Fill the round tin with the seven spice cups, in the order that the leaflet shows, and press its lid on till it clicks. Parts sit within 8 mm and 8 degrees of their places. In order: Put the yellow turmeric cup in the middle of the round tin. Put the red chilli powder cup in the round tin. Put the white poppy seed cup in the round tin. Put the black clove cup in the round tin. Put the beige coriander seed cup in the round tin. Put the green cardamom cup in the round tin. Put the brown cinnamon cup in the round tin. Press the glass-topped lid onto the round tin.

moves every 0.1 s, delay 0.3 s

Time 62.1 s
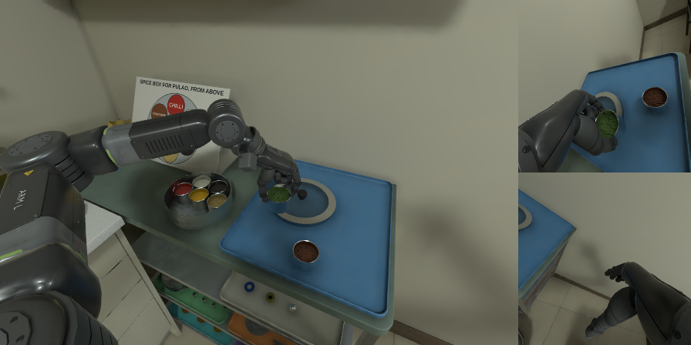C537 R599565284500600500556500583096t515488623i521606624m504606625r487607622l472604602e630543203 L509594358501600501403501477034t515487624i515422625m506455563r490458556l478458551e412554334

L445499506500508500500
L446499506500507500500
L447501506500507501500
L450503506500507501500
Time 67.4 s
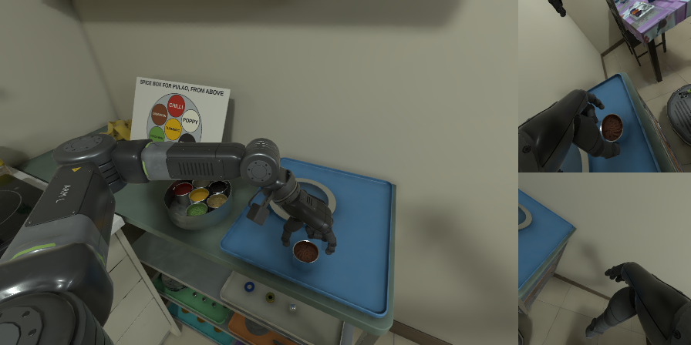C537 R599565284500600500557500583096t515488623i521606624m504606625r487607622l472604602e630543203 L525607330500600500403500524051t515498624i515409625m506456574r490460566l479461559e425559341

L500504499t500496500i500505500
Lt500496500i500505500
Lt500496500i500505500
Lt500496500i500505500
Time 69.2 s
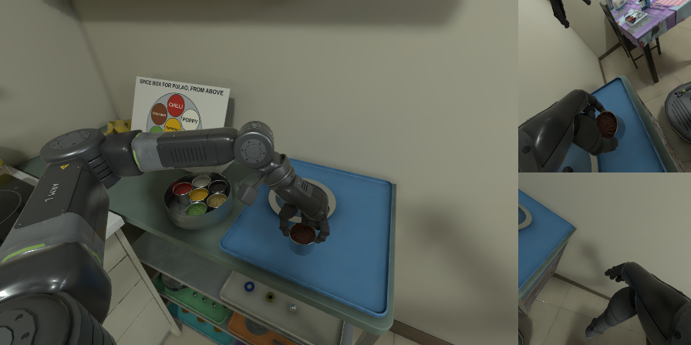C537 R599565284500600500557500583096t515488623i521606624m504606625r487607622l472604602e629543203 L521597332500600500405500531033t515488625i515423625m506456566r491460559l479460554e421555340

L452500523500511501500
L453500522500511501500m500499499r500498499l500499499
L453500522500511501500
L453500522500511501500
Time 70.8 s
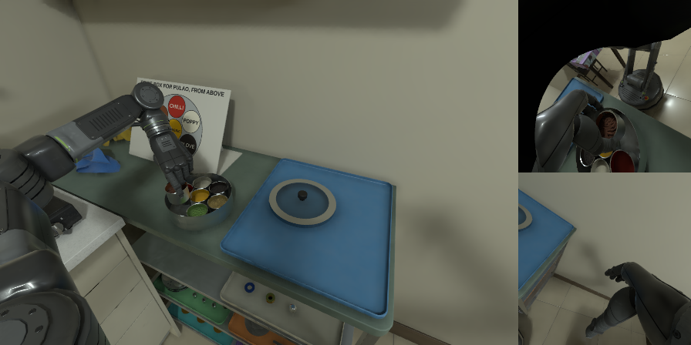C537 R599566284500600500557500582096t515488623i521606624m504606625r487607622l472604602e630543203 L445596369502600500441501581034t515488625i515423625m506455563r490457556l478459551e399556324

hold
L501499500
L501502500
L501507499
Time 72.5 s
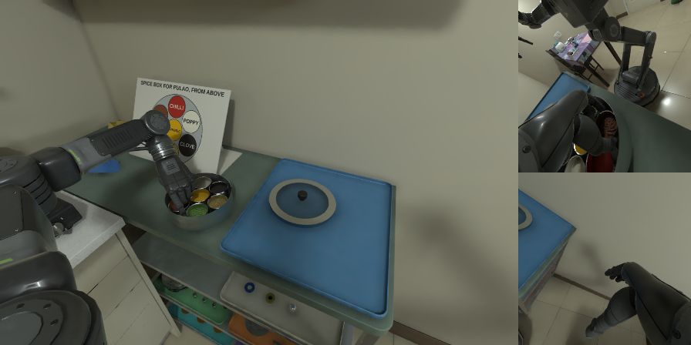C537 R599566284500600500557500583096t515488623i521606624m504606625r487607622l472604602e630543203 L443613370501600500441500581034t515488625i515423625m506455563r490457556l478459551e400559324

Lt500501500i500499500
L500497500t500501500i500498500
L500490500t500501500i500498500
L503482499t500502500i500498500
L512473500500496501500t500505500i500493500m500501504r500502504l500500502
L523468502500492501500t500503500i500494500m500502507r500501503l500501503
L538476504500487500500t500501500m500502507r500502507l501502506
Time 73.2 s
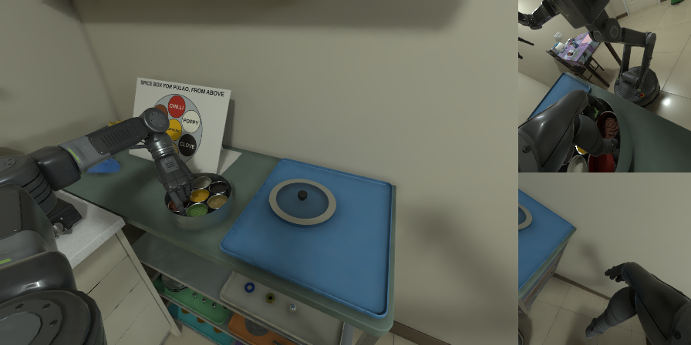C537 R599566284500600500557500583096t515488623i521606624m504606625r487607622l472604602e630543203 L443611370500600500442500581038t515491625i515420625m506455563r490457556l478459551e400559324

L549487506500484500500t500499500m500500506r500500504
L555495506500483500500m500500505r500500504l500500503
L556498506501483500500t500499500r500500502l500500502
L555499506501483499500r500500502l500500502
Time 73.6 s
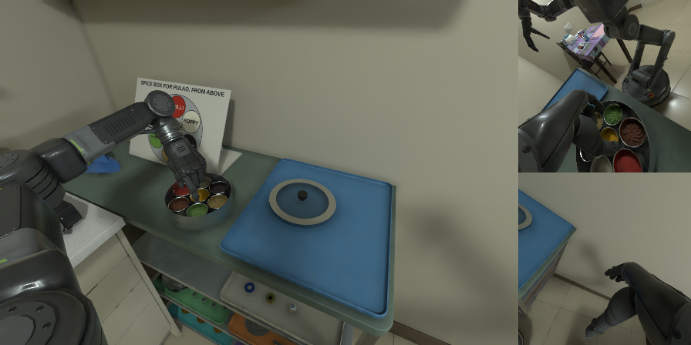C537 R600566284500600500557500582096t515488623i521606624m504606625r487607622l472604602e630543203 L455601372500600500430500572043t515494625i515414625m506457570r490459561l479460556e402558326

L555499506500483499500e520500514
L555499506500483499500r500501501
L555499506501483500500r500501501
L554500506501484500500
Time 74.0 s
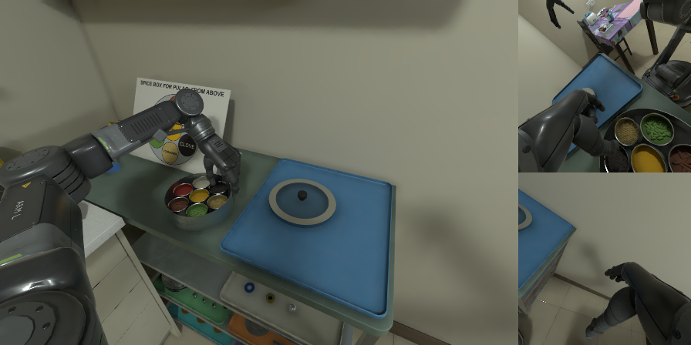C537 R599566284500600500557500582096t515488623i521606624m504606625r487607622l472604602e630543203 L478600374500600500415500552042t515493625i515414625m506457574r490459565l478460559e409560332

L555500507501483499500
L554500507501483499500
L554501506501483500500e531499512
L551504505501484500500e533497512
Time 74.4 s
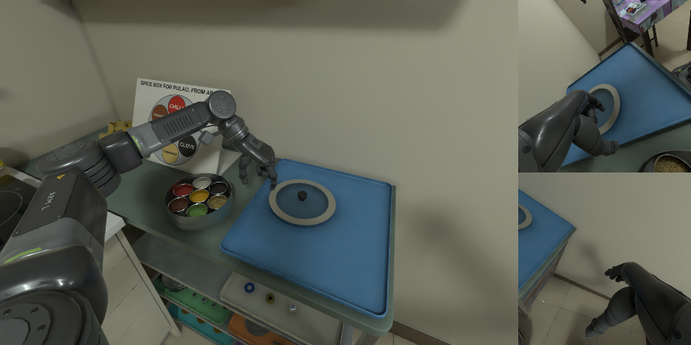C537 R599566284500600500557500583096t515488623i521606624m504606625r487607622l472604602e630543203 L502600377499600499405500530042t515493625i515414625m506457574r490460566l478460559e420560339

L545507505501486500500e530499509
L531511504501490499500
L517513502501495499500
L505509501501498500500
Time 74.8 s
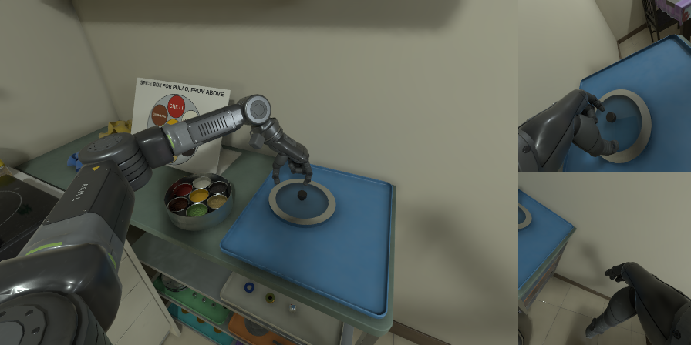C537 R599566284500600500557500582096t515488623i521606624m504606625r487607622l472604602e630543203 L524601380499600499400499506042t515493625i515414625m506457574r490460566l478460559e434560344

hold
L499499499
hold
hold
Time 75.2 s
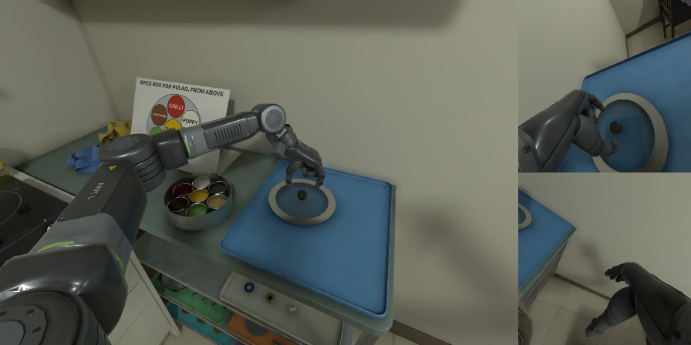C537 R599566284500600500557500583096t515488623i521606624m504606625r487607622l472604602e629543202 L531606381499600500400499499042t515493625i515414625m506457574r490460566l478460559e440561345

hold
L499502499t500496500i500505500
L499505499
L499507499t500496500i500505500
L499508499t500496500i500505500
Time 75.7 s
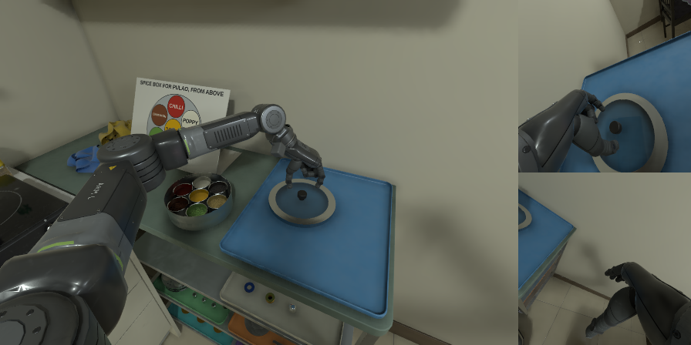C537 R599566284500600500557500582096t515488623i521606624m504606625r487607622l472604602e629543203 L531606381500600500400500499042t515493625i515414625m506457574r490460566l478460559e440561345

L500508499i500505500
L500508500t500497500i500505500
L500508500t500496500i500505500
L499508499t500496500i500505500
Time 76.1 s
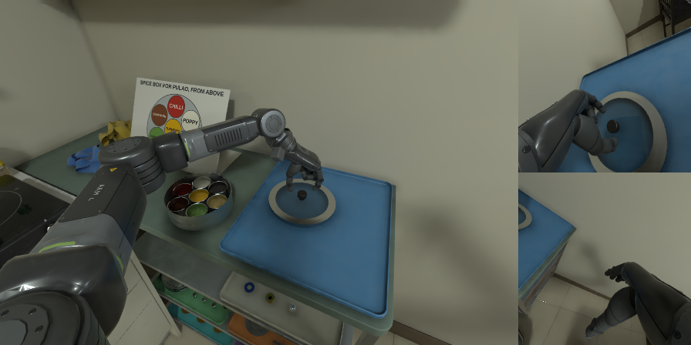C537 R599566284500600500557500582096t515488623i521606624m504606625r487607622l472604602e630543203 L531609381500600500400500499034t515488625i515420625m506457574r490460566l478460559e440562345

L499506498t500496500i500505500
L500504499t500496500i500505500
L500502499t500495500i500505500
L500501499t500495500i500505500
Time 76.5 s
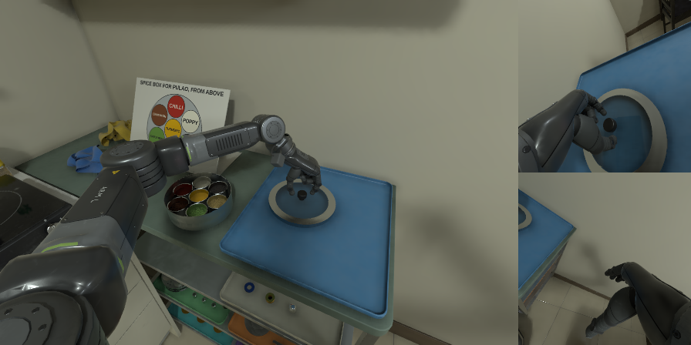C537 R599566284500600500557500583096t515488623i521606624m504606625r487607622l472604602e630543203 L531613381500600500400500499027t515484625i515427625m506457574r490460566l478460559e440564345

Lt500495500i500505500
Lt500495500i500506500
Lt500495500i500506500
Lt500499500i500502500
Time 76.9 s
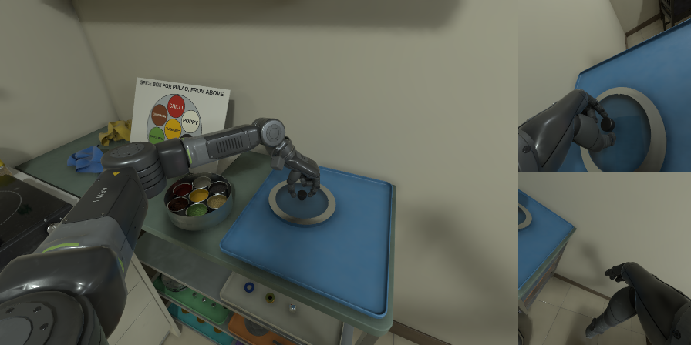C537 R599566284500600500557500583096t515488623i521606624m504606625r487607622l472604602e630543203 L531614381500600500400500499019t515478625i515433626m506457574r490460566l478460559e440565345

Lt501488497i502512496m500500499r500500499l501500499
Lt502477493i504523491m500500497r500500497l500500498
Lt503468488i506530486l501500497
L499498499t503469488m500500497r500500497
L499490499t503468488i506530486m500500497r500500497l501499498
L499480499500499500500m500500497l500500498
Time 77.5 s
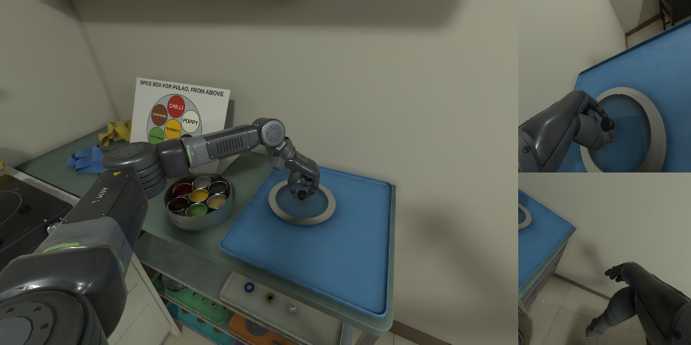C537 R599566284500600500557500583096t515488623i521606624m504606625r487607622l472604602e629543203 L531615381500600500400500499012t515474624i515437625m506457573r490460564l479460558e440565345

L496465499500496499500i506531486m500500497r500500497l500500498e494483500
L490455499500493500500
L476455499500489500500m500500497r500499497l500499498
L462464498500487500500
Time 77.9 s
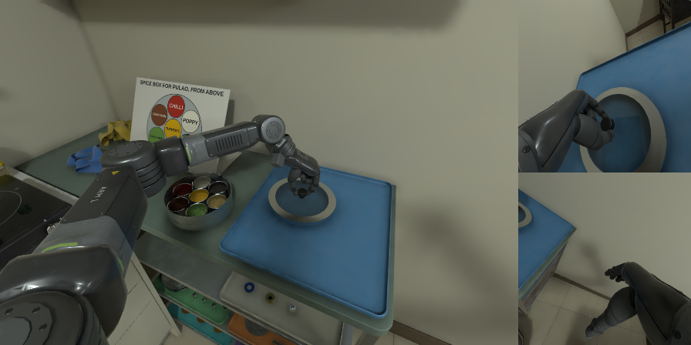C537 R599566284500600500557500583096t515488623i521606624m504606625r487607622l472604602e630543202 L531611381500600500400500499011t515473624i515438625m507456569r490460561l479460555e440564345

L450479498500486500500m500500497l500499498
L444491498500486500500t504469488m500499498r499499499
L442498498500486500500
L444499498500486500500
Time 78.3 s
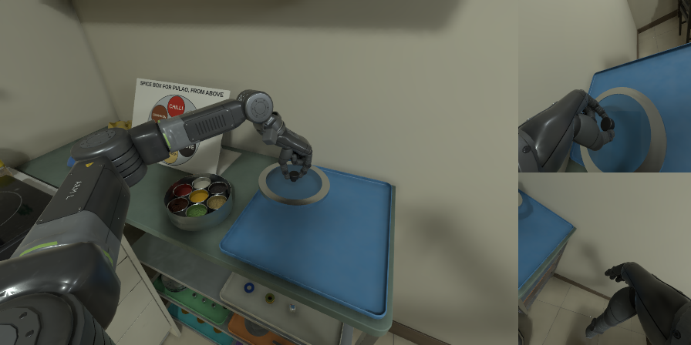C537 R599566284500600500556500583096t515488623i521606624m504606625r487607622l472604602e629543202 L521595381500600500401500484011t515473624i515437625m507456565r490459558l479459553e429557343

L444498498500486500500m500499499r500499499l500499499
L444498497499486500500
L443499497499486501500
L445498498500487501500
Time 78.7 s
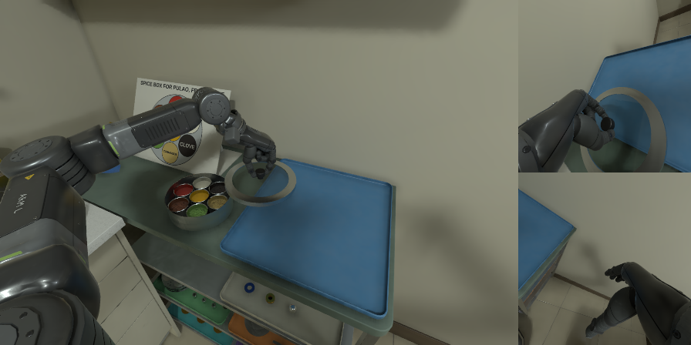C537 R600566284500600500557500583096t515488623i521606624m504606625r487607622l472604602e630543202 L498593380500600501407501464012t516473624i515437625m507455563r490458557l478459552e410556332

L446498498500487500500
L452499498500488500500
L463501498500492501500
L477501499500496501500e490501486
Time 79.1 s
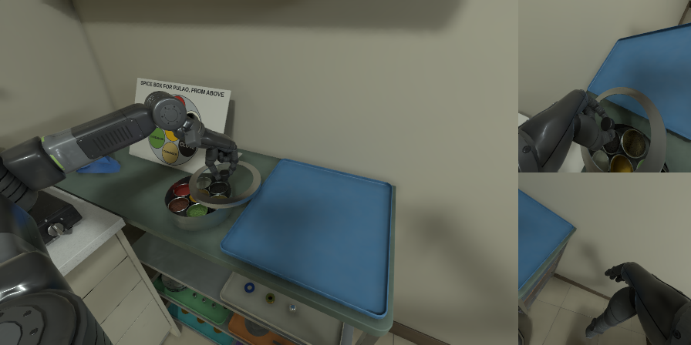C537 R600566284500600500556500583096t515488623i521606624m504606625r487607622l472604602e630543203 L473593380500600500416500445012t516473624i515437625m507454563r490458556l478458551e394555318

L489501499e495504494
hold
hold
hold
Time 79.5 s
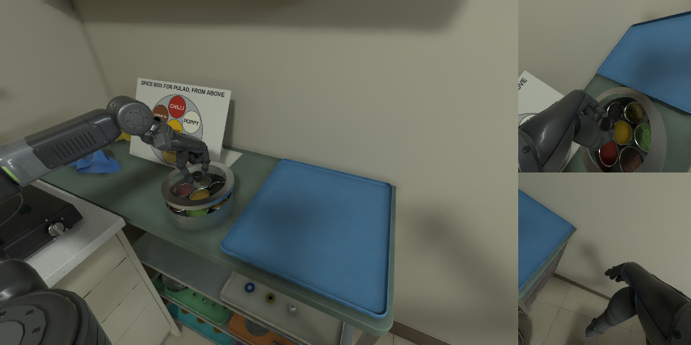C537 R600566284500600500557500582096t515488623i521606624m504606625r487607622l472604602e630543203 L457594380500600501424500435012t516473624i515437625m507454563r490458556l478458551e387554308

hold
hold
L502498499
L503498499
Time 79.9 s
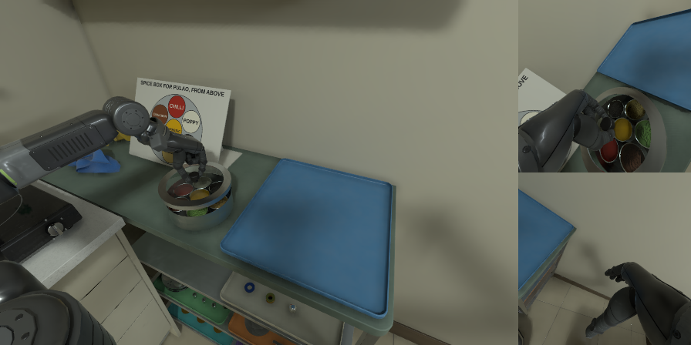C537 R600566284500600500557500582096t515488623i521606624m504606625r487607622l472604602e630543203 L456594379500600500424500435012t516473624i515437625m507454563r490458556l478458551e386555307

hold
hold
hold
L501505500
L502512500
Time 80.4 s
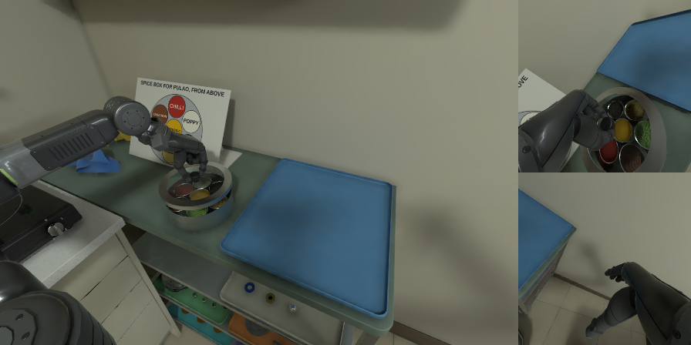C537 R599566284500600500557500583096t515488623i521606624m504606625r487607622l472604602e630543203 L456594379500600500424500435012t516473624i515437625m507454563r490458556l478458551e386555307

L501515500
L501515499
L501513499
L501510499
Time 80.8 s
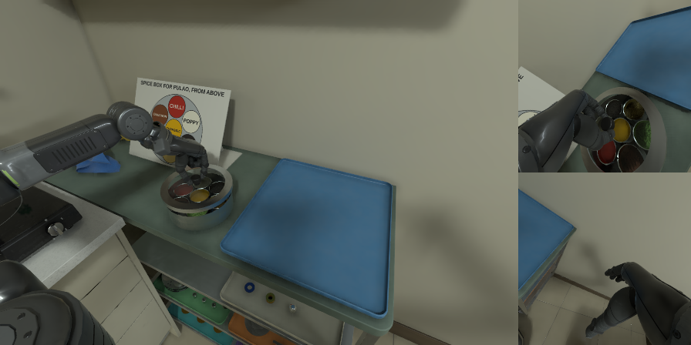C537 R599566284500600500557500583096t515488623i521606624m504606625r487607622l472604602e630543203 L457597380500600500424500435012t516473624i515437625m507454563r490458556l478458551e386554307

L500509500
L501509500
L501510499
L501513499499500500500
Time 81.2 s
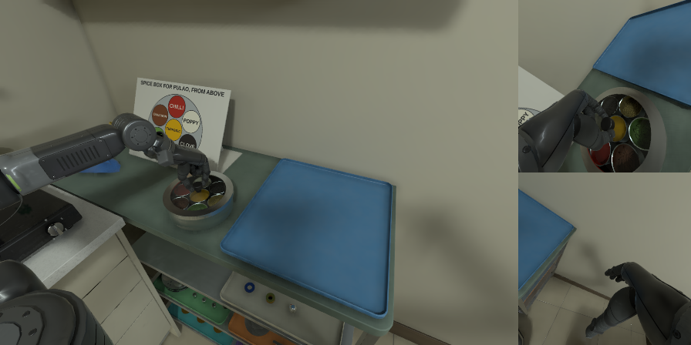C537 R599566284500600500557500583096t515488623i521606624m504606625r487607622l472604602e630543203 L457603380500600500424500435012t516473624i515437625m507454563r490458556l478458551e386554307

L500514499
L501512500
L501508500
L501504499
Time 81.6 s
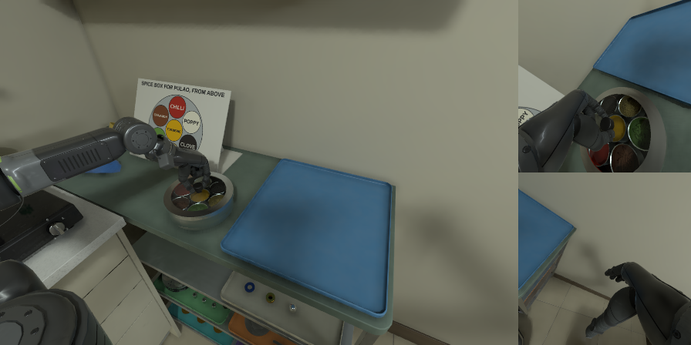C537 R600566284500600500557500583096t515488623i521606624m504606625r487607622l472604602e630543204 L457604381501600502424502435012t515473624i515438625m507454563r490458556l478458551e386554308

L501500499
L501496499
L501496499
hold
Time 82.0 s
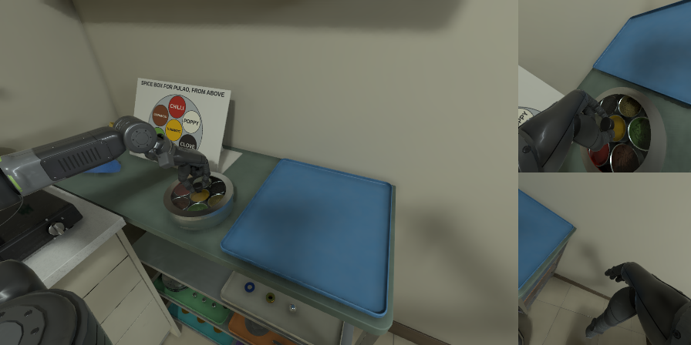C537 R600566284500600500557500582096t515488623i521606624m504606625r487607622l472604602e630543203 L457604380500600501424501435012t515473624i515438625m507454563r490458556l478458551e386554307

hold
L501498499t501483496i503516495
L501499499t500501500i500501500
Li500499500
L501498499t500501500i499499500
L501491499t500501500i500499500
L501482499t500502500i500498500
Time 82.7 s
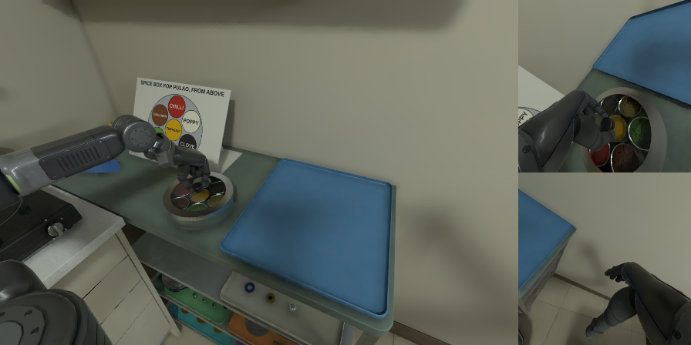C537 R600566284500600500556500583096t515488623i521606624m504606625r487607622l472604602e630543203 L457604380500600500424500435014t516474625i515437626m507454563r490458556l478458551e386554307

L500469498t500507499i500491499m500502503r500500503l501502502
L499458496t500511500i500486500m500501503r500501504l500501503
L498452493t500514500i500483500m500502507r500503504l501502506
L497455490t500515500i500484500m500501507r500501505l500501504
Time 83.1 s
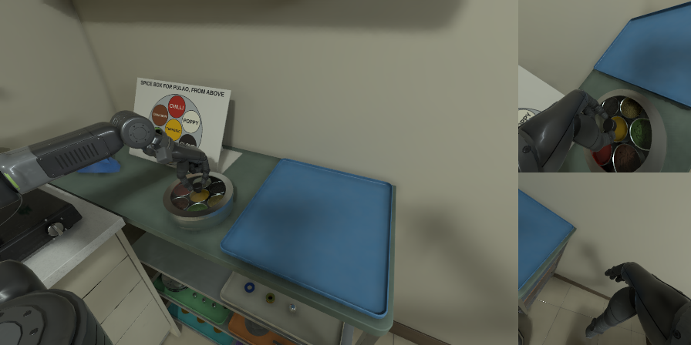C537 R599566284500600500557500582096t515488623i521606624m504606625r487607622l472604602e630543203 L457600380500600500424500435017t515476625i515435626m507454563r490458556l478458551e386554307

L497465490t500509500m499500506
L497477493m499499504r500500504l500500502
L499488496r500500502
Lr500500502l500500502
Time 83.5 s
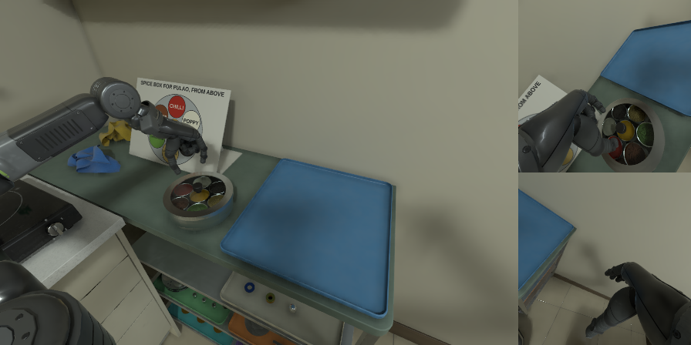C537 R599566284500600500557500582096t515488623i521606624m504606625r487607622l472604602e630543203 L455582377500600500424501435040t515491624i515416626m507457570r490460561l478460556e386554307

hold
Ll501500501
hold
Ll501501501
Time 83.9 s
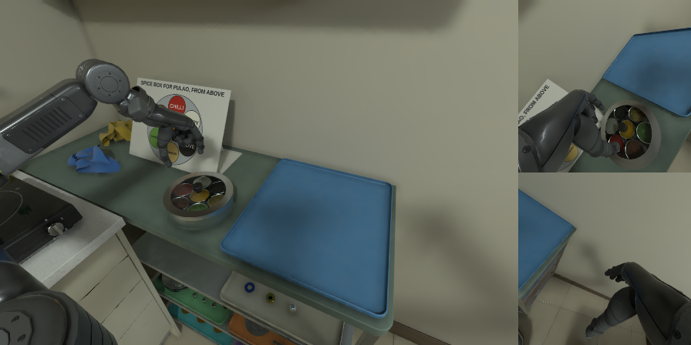C537 R599566284500600500557500583096t515488623i521606624m504606625r487607622l472604602e630543203 L454576375500600500424500435047t515496624i515411626m506456574r490460565l478460558e386554307

Lm500500501
hold
hold
hold
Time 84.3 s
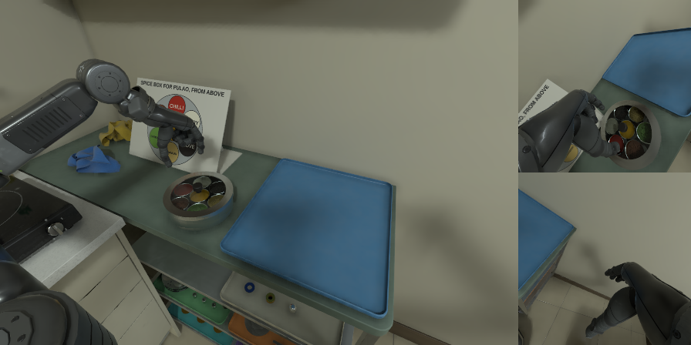C537 R599566284500600500557500583096t515488623i521606624m504606625r487607622l472604602e630543203 L454576375500600500424500435047t515496624i515411626m506456574r490459566l479461559e386554307

hold
hold
hold
hold
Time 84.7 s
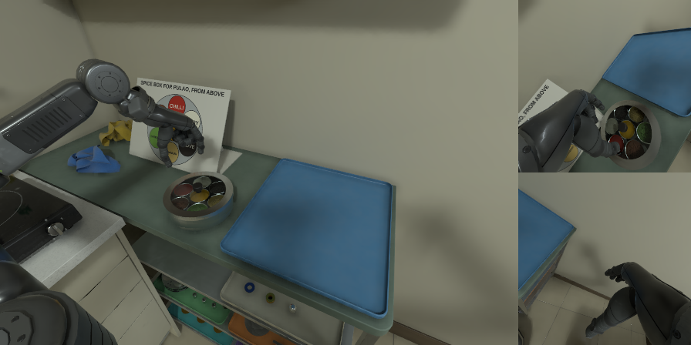C537 R599566284500600500557500583096t515488623i521606624m504606625r487607622l472604602e630543203 L454576375500600500424500435047t515496624i515411626m506456574r490460566l479461560e386554307

done
